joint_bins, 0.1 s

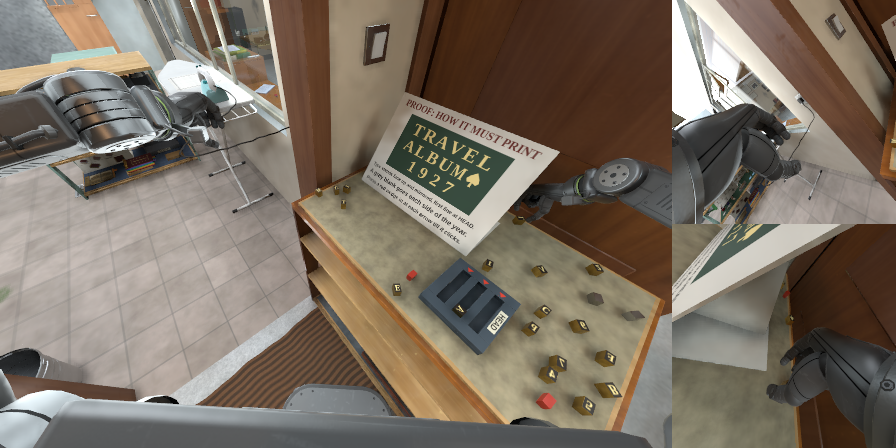R joints 96 71 -109 72 108 -45 -19, 567 -483 97, -5 2 -100, 97 23 -4, 19, tips 13 17 104, 13 61 105, 5 36 62, -8 34 55, -18 32 50. L joints 131 70 -117 126 49 -58 70, 544 261 316, 47 -1 -88, -88 0 -47, 31, tips 13 -18 104, 18 -61 105, 3 -61 105, -10 -62 102, -23 -64 92. Torso joints 733. Base. Camera 131 3 539, 65 3 -76, 5 -100 0

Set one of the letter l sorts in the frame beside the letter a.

127 127 128 126 128 131 130 61 128 128 128 128 128 128 128 128 128 128 128 128 128 128 128 128 128 128 128 128 128 128 98 128 128 128 128 128 128 128 128 128 128 128 128 128 128 128 128 128 128 128
